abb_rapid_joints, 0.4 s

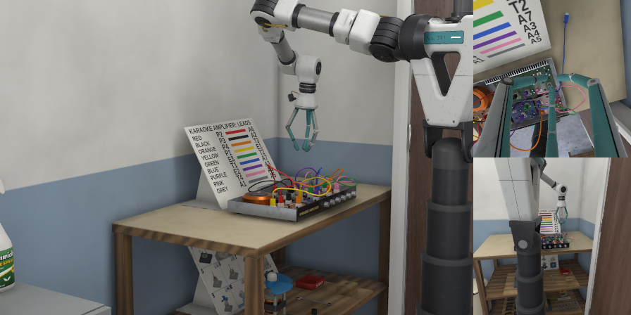R joints 123 57 91 100 -97 -55 54, -117 -689 1010, -2 -12 -99, -86 52 -4, 24, tips 0 -19 199, 15 9 200, -16 9 199. Torso joints 496. Base. Camera 1673 1065 1345, -64 -76 -15, -76 64 0
MoveAbsJ [123.0,56.8,91.0,100.4,-97.1,-55.0,54.4], vmax, fine, tool0;
g_MoveTo 23.6;
Set_thumb [0.0,-18.5,199.4];
Set_index [15.4,8.6,199.5];
Set_middle [-15.9,9.1,199.2];
Set_torso [496.3];
Set_base [0.0,0.0,0.0];

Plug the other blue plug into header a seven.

MoveAbsJ [120.1,70.7,92.3,76.6,-99.5,-59.1,98.3], vmax, fine, tool0;
Set_thumb [0.0,-18.4,199.4];
Set_index [15.6,9.0,199.5];
Set_middle [-16.2,9.6,199.8];
Set_base [0.0,0.1,0.0];
